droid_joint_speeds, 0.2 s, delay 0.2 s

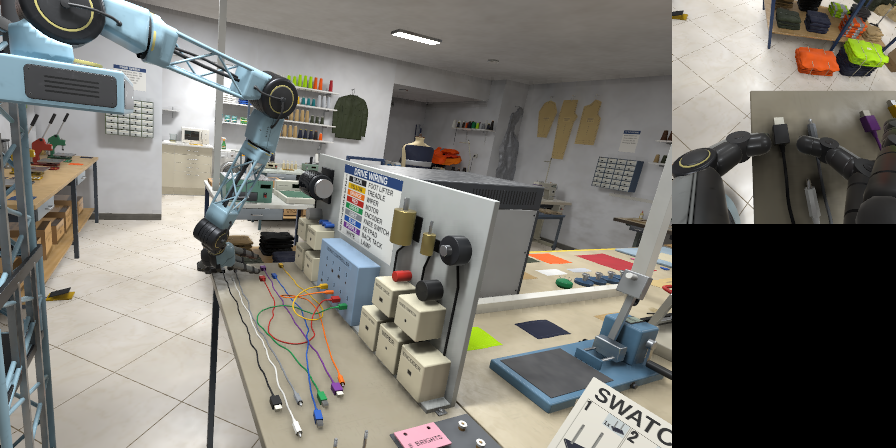R joints -16 95 13 105 -30 -52 44, 459 393 14, 26 66 -71, 97 -19 17, 30, tips 0 -28 158, 30 124 157, 0 26 160, -30 123 158. Torso joints 953. Base. Camera 230 -982 565, 43 87 -24, 90 -41 11

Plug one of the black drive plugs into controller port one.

[0.00, 0.01, 0.00, -0.01, 0.00, 0.00, 0.00, 0.84, 0.000, 0.019, -0.002, 0.000, 0.000, 0.000, 0.000, -0.021, -0.004, 0.000, 0.000, 0.000, -0.001, 0.000, 0.000, 0.00]
